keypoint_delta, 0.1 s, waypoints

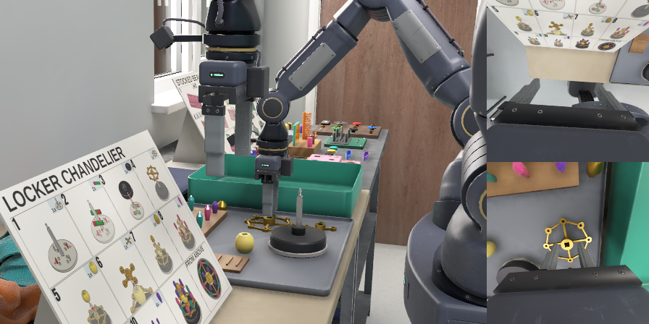R 67 418 1397, 0 100 0, 27 0 96, 37. L -13 180 824, 0 100 0, 27 0 96, 110. Base. Camera 461, 0 22 98, 100 -2 0

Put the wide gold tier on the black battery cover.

R500513498 L500500500 B500500500
